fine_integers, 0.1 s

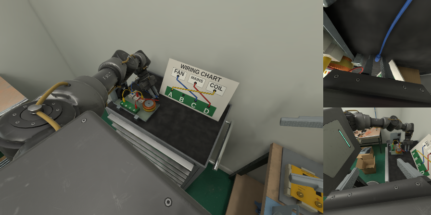R 348 -86 408, -26 87 -42, 95 30 3, 110. L 569 473 16, 1 -61 -79, 100 2 0, 21. Base. Head 39 51. Camera 109 47 655, 49 40 -78, 63 -78 0
34793,-8556,40801,-12298,-17131,-8217,11000,56909,47280,1560,18264,18583,-6195,2113,0,0,0,6809,8884

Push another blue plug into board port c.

34826,-8462,40807,-12303,-17134,-8210,11000,56859,47358,1342,18272,18594,-6189,5,0,6,0,6801,8873
